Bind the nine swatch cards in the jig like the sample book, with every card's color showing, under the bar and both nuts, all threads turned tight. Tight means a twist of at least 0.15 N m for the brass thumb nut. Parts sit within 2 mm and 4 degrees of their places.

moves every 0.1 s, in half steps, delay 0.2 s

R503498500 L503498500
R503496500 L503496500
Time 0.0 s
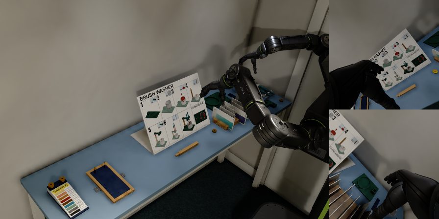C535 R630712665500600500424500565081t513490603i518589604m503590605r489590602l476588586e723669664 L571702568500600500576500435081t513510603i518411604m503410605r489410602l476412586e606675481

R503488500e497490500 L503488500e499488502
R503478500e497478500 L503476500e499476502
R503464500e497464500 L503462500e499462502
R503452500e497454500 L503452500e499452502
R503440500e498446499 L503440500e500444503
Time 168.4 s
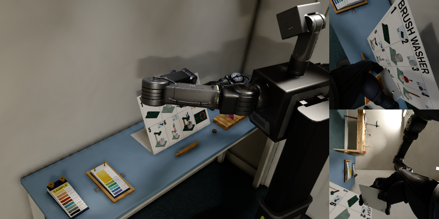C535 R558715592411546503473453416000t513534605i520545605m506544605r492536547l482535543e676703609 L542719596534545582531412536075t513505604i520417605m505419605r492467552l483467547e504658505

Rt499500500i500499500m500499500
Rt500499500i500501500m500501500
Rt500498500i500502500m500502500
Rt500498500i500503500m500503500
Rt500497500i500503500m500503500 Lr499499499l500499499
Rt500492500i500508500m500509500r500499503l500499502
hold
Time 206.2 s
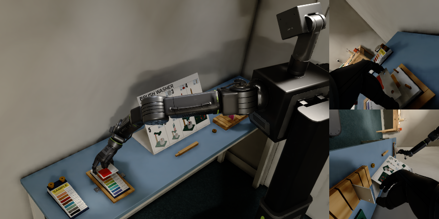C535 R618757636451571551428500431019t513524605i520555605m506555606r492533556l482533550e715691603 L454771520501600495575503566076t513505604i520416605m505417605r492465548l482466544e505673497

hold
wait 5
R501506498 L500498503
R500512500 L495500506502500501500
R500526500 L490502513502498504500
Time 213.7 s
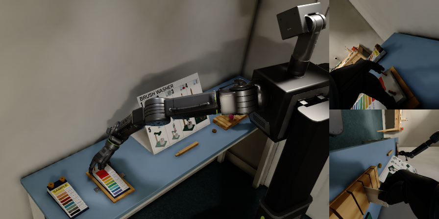C535 R617767636451570551428500431000t512533604i520545605m505544606r491536547l482535542e711698600 L449777525497600499573503568081t513510603i520411604m505410605r492466555l482467550e508681505

R501464498 L508448499503500500500
R502442497 L519430502507500498500
R504414498 L542420507516498492500
R502392497497498500500 L571420515525496484500
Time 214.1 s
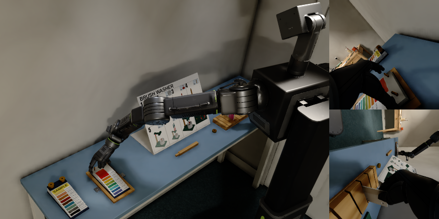C535 R617765636451570551428500431000t512534604i520545605m505544606r491536547l482535542e712697601 L449773525497600499573503568081t513510603i520411604m505410605r492466555l482467550e506677502

R496376492496494505500 L604432525538496476500
R486370482493490510500 L629444531548494469500
R471370468488480519500 L646456534554494465500
R457372453484472528500 L652460536557492463500
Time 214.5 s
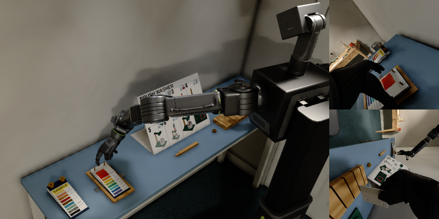C535 R617749636450571550428499430000t512534604i520545605m505544606r491536547l482535542e716686604 L459761528504599511572489569081t513510603i520411604m505410605r492466555l482467550e505667488

R440382440481466536500 L656462539557492463500
R424396431480464537500 L653460542557494463500
R405422424481466536500 L646454552554494465500
R387444421484472531500 L634448565550494467500
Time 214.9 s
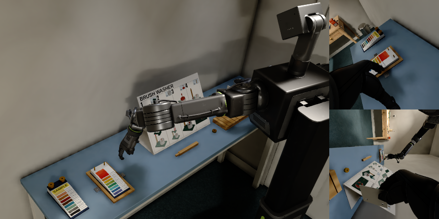C535 R612730630438568540437488423000t512534604i520545605m505544606r491536547l482535542e718683605 L481754534519591538565460564081t513510603i520411604m505410605r492466555l482467550e508662472

R371466419488478523500 L619438581546494469500
R364482418490482517500 L608430593542496471500
R359490415491484516500 L601424603539496474500
R359494415492486514500 L597422607538496476500
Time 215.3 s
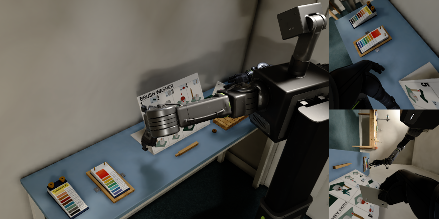C535 R592716615420557519458468415000t512534604i520545605m505544606r491536547l482535542e706690609 L507745546533568566551429548081t513510603i520411604m505410605r492466555l482467550e511659464

R368494419493488512500 L597420610537496478500
R384494428496490512500 L595420611537496478500
R412496444496492509500 L588424603533496480500e475502566
R440498463497496508500 L579432591529498482500
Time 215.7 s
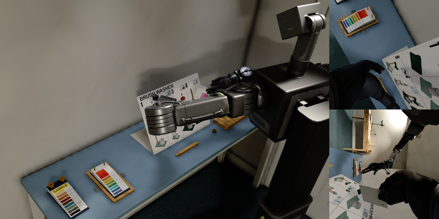C535 R571715603415551509467461414000t512534604i520545605m505544606r491536547l482535542e685698612 L521733562538550578541415534081t513510603i520411604m505410605r492466555l482467550e509660469

R468500479 L563446569524498485500
L547464547516500489500
L528478526509500494500
hold
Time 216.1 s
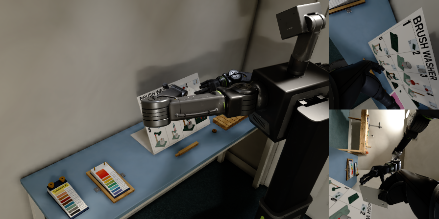C535 R555714594412547504473457414000t512534604i520545605m505544606r491536547l482535542e673702611 L536719580541529587529406517081t513510603i520411604m505410605r492466555l482467550e506660479

hold
R503498500
hold
hold
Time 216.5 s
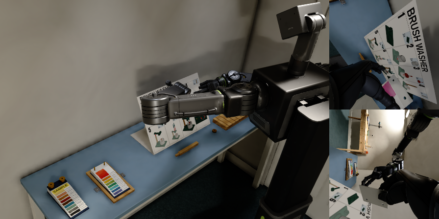C535 R554714593412547504473457414000t512534604i520545605m505544606r491536547l482535542e672702610 L539716584542524588527405513081t513510603i520411604m505410605r492466555l482467550e505661482

R503498500
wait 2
L505500504500498500500
L509502512
L513504522498496499500
L517506530497496500500
L521506536496496502500
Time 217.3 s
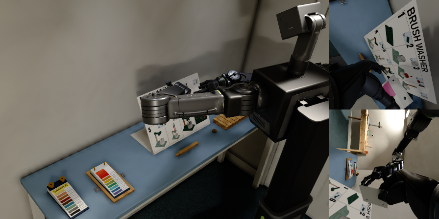C535 R554714593412547504473457414000t512534604i520545605m505544606r491536547l482535542e672702610 L540717584541524588527405513081t513510603i520411604m505410605r492466555l482467550e505661483

L522506537493496502500
L520504533488496506500
L515502526484496508500
L513498520480496510500
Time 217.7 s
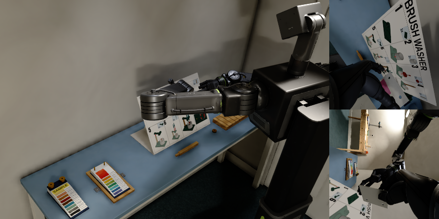C535 R554714593412547504473457414000t512534604i520545605m505544606r491536547l482535542e672702611 L542718590539526588527405516081t513510603i520411604m505410605r492466555l482467550e504662491

L510496513479496512500
L510494507483498510500
Rt501509498 L506496505487498508500e500488533
Le500490520
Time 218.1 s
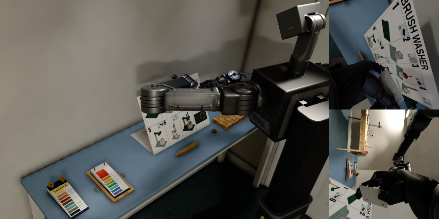C535 R554714593412547504473457414000t512534604i520545605m505544606r491536547l482535542e672702611 L544719594536537586531409527081t513510603i520411604m505410605r492466555l482467550e503662500

hold
hold
hold
hold
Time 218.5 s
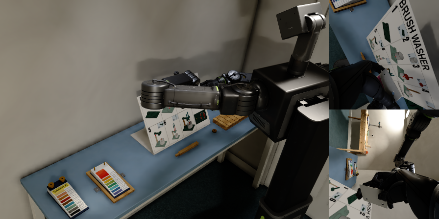C535 R554714593412547504473457414000t512534605i520545605m505544606r491536547l482535542e672702611 L544719595534543584534411532081t513510603i520411604m505410605r492466555l482467550e504660504

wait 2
Lt500494501i500509501m500506500
Lm500511500
Li500508501m500511500
Lt500500501i500500501m500505500
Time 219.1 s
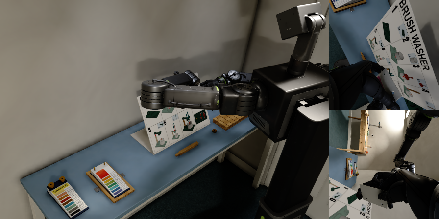C535 R554714593412547504473457414000t512534605i520545605m505544606r491536547l482535542e672702611 L544719595534543584534411532081t513509603i520415605m505413605r492466555l482467550e504660504

Lt500498502i500504501m500499500
Lt500493503i499507501m500501500r500500499l500500499
Lt500492502r500500497l500500498
Lm500503500
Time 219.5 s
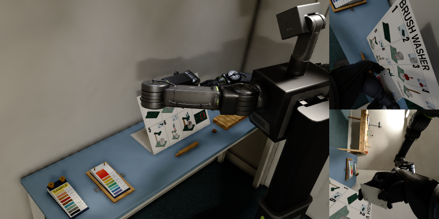C535 R554714593412547504473457414000t512534605i520545605m505544605r491536547l482535542e672702611 L544719595534543584534411532078t513508604i520417605m505419605r492466555l482467550e503660504

Ll501500498
Lr500500498l501500498
Lr500500498
hold
Lr500500498l500500498
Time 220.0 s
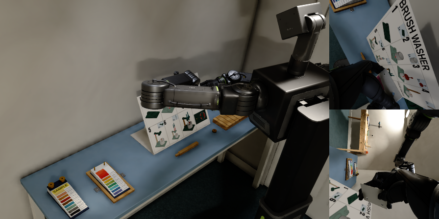C535 R554714593412547504473457414000t512534605i520546605m505544605r491536547l482535542e672702611 L544719595534543584534411532075t513507604i520418605m505420605r492466552l482467548e503660504

Rt500510496
hold
hold
Lr499499499l500499499
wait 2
Rt500505498i499498499m500497498
Rt500500501i500499500m500499500
Rt500499500i500501500m500501500
Rt500499500i500502500m500502500
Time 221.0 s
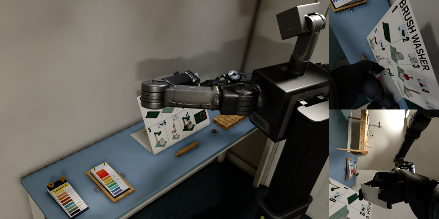C535 R554714593412547504473457414000t512533605i520546605m505544605r491536547l482535542e672702611 L544719595534543584534411532075t513507604i520418605m505420605r491466549l482466544e504660504

Rt500498499i500503500m500503500
Rt500497500i500503500m500503500
Rt500492500i500508500m500509500r500498502l500499503
Rr500499503
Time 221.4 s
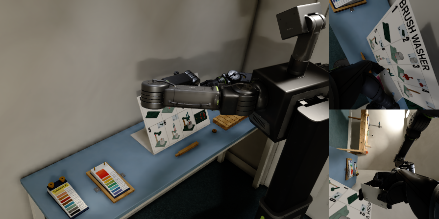C535 R554714593412547504473457414003t512531605i520548605m505547606r491536547l482535542e672702611 L544719595534543584534411532075t513507604i520418605m505420605r491466549l482466544e504660504

Ri500505500r500498506l501498505
Rr500500504l500499502
Rr500500502
Rr500500502l500500501
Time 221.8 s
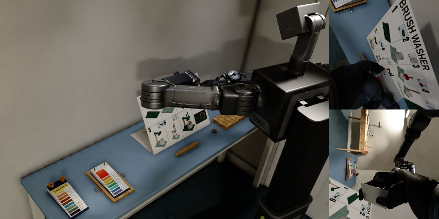C535 R554714593412547504473457414017t512525605i520555605m505554606r491535550l482534546e672702611 L544719595534543584534411532075t513507604i520418605m505420605r491466549l482466544e503660504

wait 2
Rr500500502l501500501
Rl501500501
Rl500500501
Rl500500501
R508496499l500500501
R517490498
R533486500 L504500498
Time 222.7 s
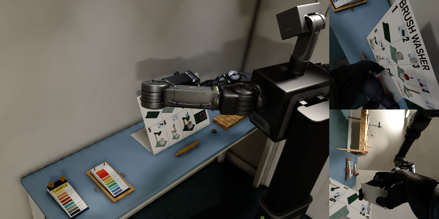C535 R554714593412547504473457414018t512524605i520555605m505555606r492534555l482533549e672702611 L544719595534543584534411532075t513507604i520418605m505420605r491466549l482466544e504660504

R549482504501500498500 L501500496
R568482516502502497500 L492506484498500503500
R586486532504504495500 L480516467494502505500
R603494549505508494500 L461530441488502506500
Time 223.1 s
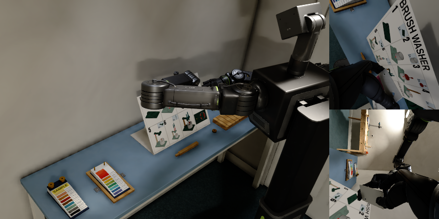C535 R560712594412547505473457414018t512524605i520555605m505555606r492534555l482533550e677701612 L544719594534543584534411532075t513507604i520418605m505421605r491466549l482466544e503660503

R615506566506510489500 L442542417483504510500
R624514578507512488500 L428552396480504513500
R628518586508514486500 L419558385478506513500
R624518585508514486500 L415562379476506515500
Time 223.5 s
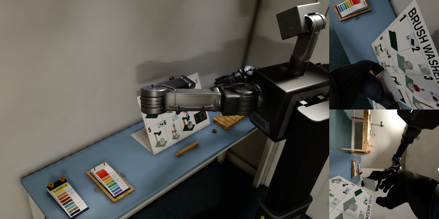C535 R577711603414551510467461414018t512524605i520555605m505555606r492534555l482533550e692696612 L537724584533550580538415538075t513507604i520418605m505421605r491466549l482466544e503661496

R614516578508512486500 L411564379475506514500
R594514565506510489500 L411564379475504516500
R569510549503508492500 L411564379474504515500
R543508529502504494500 L407560383472506517500
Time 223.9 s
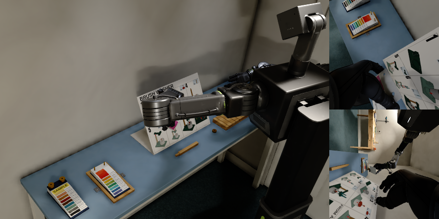C535 R597714617420556519457468415018t512524605i520555605m505555606r492534555l482533550e709689608 L522735564531563571546424547075t513507604i520418605m505421605r491466549l482466544e506661479

R522504514502502497500 L401558391471506518500
L390552403467508520500
L379546418462508524500
L369540432458510526500
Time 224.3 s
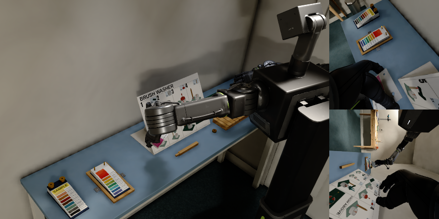C535 R604716622422558522454470416018t512524605i520555605m505555606r492534555l482533550e715685606 L506746545527576559554437556075t513507604i520418605m505421605r491466549l482466544e510660468

L363538440454510528500
L359536445453510530500e477512560
L358534446452510531500e478512573
L364534451454510531500
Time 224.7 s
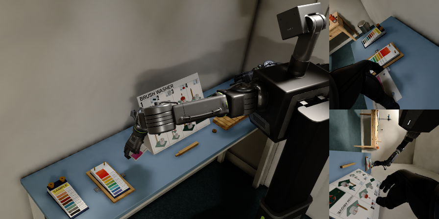C535 R604716622422559522454471416018t512524605i520555605m505555606r492534555l482533550e715685606 L483754532518591538565460565075t513507604i520418605m505421605r491466549l482466544e509661470

L377538458460508527500
L402546467468506523500
L431550479477506518500
L460546487486504512500
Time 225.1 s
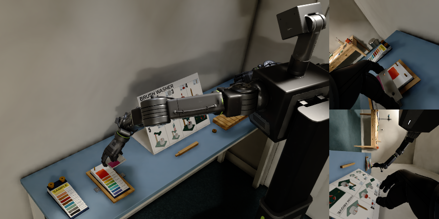C535 R604716622422559522454471416018t512524605i520555605m505555606r492534555l482533550e715685606 L461761522505599513573488567075t513507604i520418605m505421605r491466549l482466544e505664482

L481538496
L494526501
L502516501
hold
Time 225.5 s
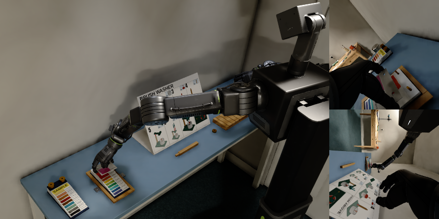C535 R604716622422559522454471416018t512524605i520555605m505555606r492534555l482533550e715685606 L453769519499600504575498567075t513507604i520418605m505421605r491466549l482466544e505670492

Lt500494502i501506501m499501501r500499499
hold
hold
hold
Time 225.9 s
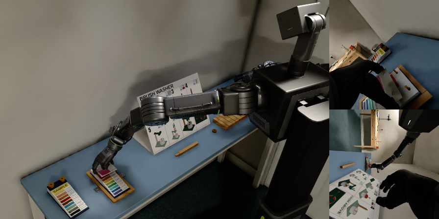C535 R604716622422559522454471416018t512524605i520555605m505555606r492534555l482533550e715685606 L453771520499600504575498567076t513507604i521418605m505420606r491465548l482466544e505672494

hold
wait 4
L498498503
L494500508498498499500
L488502513498498496500t501494502i498505501m501501500
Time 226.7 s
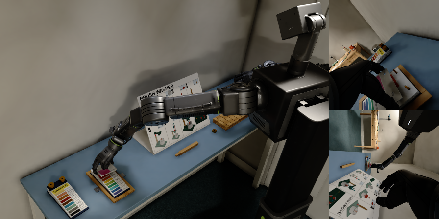C535 R604716622422559522454471416018t512524605i520555605m505555606r492534555l482533550e715685606 L453771520499600504575498567075t512508604i521419605m504421606r491465548l482466544e505672494

L481504518499496494500
L480504520
L482504521500498497500
L489502514500498497500
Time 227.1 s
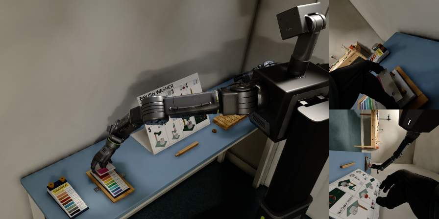C535 R604716622422559522454471416018t512524605i520555605m505555606r492534555l482533550e715685606 L451772522501600503574497567076t513508604i520418605m505421606r491465548l482466544e505673497

L494502508
L499502502
L501504498
L501504498
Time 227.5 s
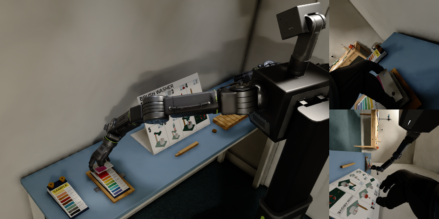C535 R604716622422559522454471416018t512524605i520555605m505555606r492534555l482533550e716685606 L448773525503600503573496568076t513508604i520418605m505421606r491465548l482466544e506676502

L501506498
L501506498
L503506500
R501498498 L503506500
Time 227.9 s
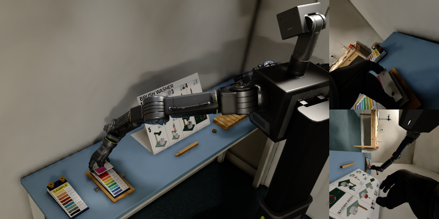C535 R604716622422559522454471416018t512524605i520555605m505555606r492534555l482533550e716685606 L448774525503600503573496568076t513508604i520419605m505421606r491465548l482466544e506677502

hold
hold
hold
L501500498
